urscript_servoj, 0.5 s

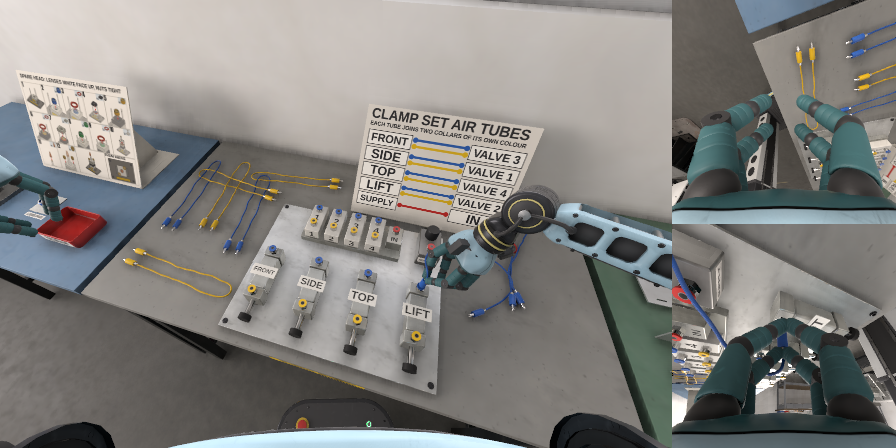R joints 61 76 -77 120 -82 68 30, 374 -217 106, -7 40 -91, -99 -14 2, 0, tips 19 -2 132, 19 8 132, -19 4 132, -19 -8 132. L joints 99 76 -93 67 -84 102 -43, 441 547 235, -8 -12 -99, 83 -56 0, 25, tips 19 20 131, 19 -20 131, -19 -20 131, -19 20 131. Torso joints 756. Base. Head -1 52. Camera 127 0 610, 62 -1 -79, -1 -100 0
servoj([1.0661, 1.3214, -1.3445, 2.0876, -1.4332, 1.1820, 0.5309]) # right
rq_move(255) # right
set_thumb([0.019, -0.002, 0.132]) # right
set_index([0.019, 0.008, 0.132]) # right
set_middle([-0.019, 0.004, 0.132]) # right
set_ring([-0.019, -0.008, 0.132]) # right
servoj([1.7344, 1.3251, -1.6194, 1.1616, -1.4718, 1.7811, -0.7482]) # left
rq_move(199) # left
set_thumb([0.019, 0.020, 0.131]) # left
set_index([0.019, -0.020, 0.131]) # left
set_middle([-0.019, -0.020, 0.131]) # left
set_ring([-0.019, 0.020, 0.131]) # left
set_torso([0.756])
set_base([0.000, 0.000, 0.0000])
set_head([-0.0150, 0.9046])

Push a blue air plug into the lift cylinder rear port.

servoj([1.0381, 1.2961, -1.3625, 2.0540, -1.4634, 1.1559, 0.5177]) # right
set_thumb([0.019, 0.021, 0.117]) # right
set_index([0.019, -0.027, 0.107]) # right
set_middle([-0.019, -0.030, 0.108]) # right
set_ring([-0.019, 0.027, 0.108]) # right
servoj([1.7333, 1.3123, -1.6203, 1.1478, -1.4720, 1.7821, -0.7493]) # left
set_index([0.019, -0.020, 0.132]) # left
set_middle([-0.019, -0.020, 0.132]) # left
set_ring([-0.019, 0.021, 0.132]) # left
